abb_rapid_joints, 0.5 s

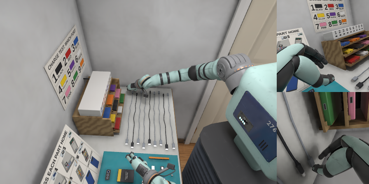R joints -3 48 1 82 23 -56 30, 377 -628 25, -13 -51 -85, 97 -25 0, 8, tips 13 25 104, 13 54 106, 5 37 62. L joints 45 28 -66 92 12 -14 80, 450 -99 142, 3 -72 -69, -78 42 -47, 26, tips 13 -20 104, 18 -58 105, 4 -58 105. Torso joints 320. Base. Camera 505 225 875, -14 -69 -71, -98 19 0
T_ROB_R: MoveAbsJ [-2.9,48.1,0.6,81.8,22.8,-56.4,30.5], vmax, fine, tool0;
T_ROB_R: g_MoveTo 7.8;
T_ROB_R: Set_thumb [13.0,24.6,104.4];
T_ROB_R: Set_index [13.1,53.6,105.6];
T_ROB_R: Set_middle [5.2,36.5,62.3];
T_ROB_L: MoveAbsJ [44.5,28.2,-66.3,92.2,12.5,-14.2,79.8], vmax, fine, tool0;
T_ROB_L: g_MoveTo 25.6;
T_ROB_L: Set_thumb [12.9,-20.2,104.2];
T_ROB_L: Set_index [17.6,-58.5,105.2];
T_ROB_L: Set_middle [3.6,-58.2,104.7];
Set_torso [319.8];
Set_base [0.0,0.0,0.0];

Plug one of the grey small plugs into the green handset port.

T_ROB_R: MoveAbsJ [-3.1,47.9,0.5,81.2,22.2,-55.4,30.4], vmax, fine, tool0;
T_ROB_R: g_MoveTo 8.9;
T_ROB_R: Set_thumb [13.0,23.6,104.4];
T_ROB_R: Set_index [13.0,54.1,105.6];
T_ROB_R: Set_middle [5.1,36.6,62.9];
T_ROB_L: g_MoveTo 26.1;
T_ROB_L: Set_thumb [13.1,-19.8,104.2];
T_ROB_L: Set_index [17.6,-58.7,105.3];
T_ROB_L: Set_middle [3.6,-58.4,104.8];
Set_base [0.0,-0.1,0.0];
